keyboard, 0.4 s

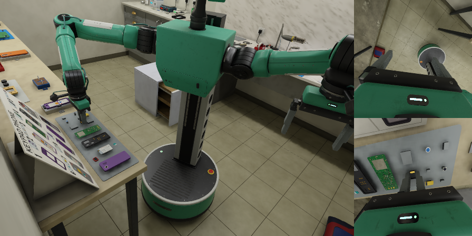R -382 639 820, 0 100 0, -68 0 73, 15. L 366 331 422, 0 100 0, -90 0 43, 110. Base. Camera 1521, 5 58 81, 100 -9 0

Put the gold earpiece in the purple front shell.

R> a44 r38 w20 i5 l5 x3
